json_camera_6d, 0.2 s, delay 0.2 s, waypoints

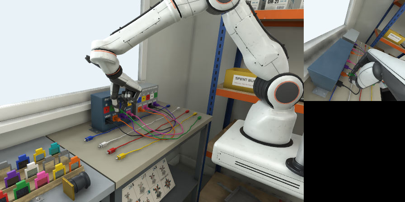R -140 32 897, -19 89 41, 66 -19 73, 1, tips 21 50 177, 23 80 178, 9 64 89, -15 61 79, -31 60 72. Base. Camera 427, 6 -95 -30
{"arm": {"position": [-0.140, 0.032, 0.897], "rotation": [-0.726, -0.405, 0.556, 0.662, -0.189, 0.726], "gripper": 0.001, "thumb": [0.021, 0.050, 0.177], "index": [0.023, 0.080, 0.178], "middle": [0.009, 0.064, 0.089], "ring": [-0.015, 0.061, 0.079], "little": [-0.031, 0.060, 0.072]}, "base": [0.000, 0.000, 0.000]}

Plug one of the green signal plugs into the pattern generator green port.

{"arm": {"position": [-0.148, 0.029, 0.902], "rotation": [-0.719, -0.409, 0.561, 0.668, -0.185, 0.721], "gripper": 0.000, "thumb": [0.023, 0.063, 0.173], "index": [0.025, 0.068, 0.174], "middle": [0.009, 0.064, 0.089], "ring": [-0.015, 0.062, 0.079], "little": [-0.031, 0.059, 0.072]}, "base": [0.000, 0.000, 0.000]}
